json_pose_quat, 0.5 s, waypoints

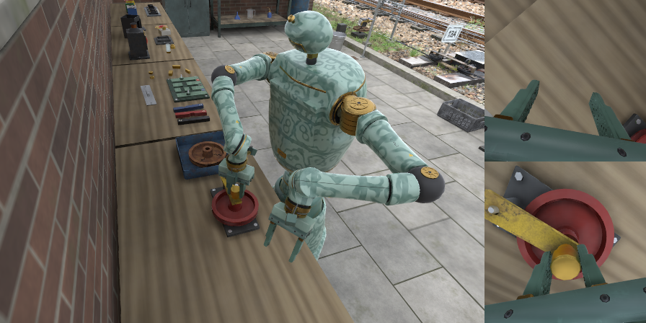R 459 127 106, -1 0 -100, -55 84 0, 35. L 482 406 133, 41 16 -90, 36 -93 0, 72. Base. Camera 855 754 842, -43 -65 -63, -85 53 4
{"right": {"position": [0.459, 0.127, 0.106], "rotation": [0.003, 0.287, -0.958, 0.001], "gripper": 0.035}, "left": {"position": [0.482, 0.406, 0.133], "rotation": [0.041, -0.958, -0.181, -0.220], "gripper": 0.072}, "base": [0.000, 0.000, 0.000]}

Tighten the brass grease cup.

{"right": {"position": [0.459, 0.127, 0.103], "rotation": [0.003, -0.229, -0.973, 0.003], "gripper": 0.001}, "left": {"position": [0.482, 0.405, 0.133]}}
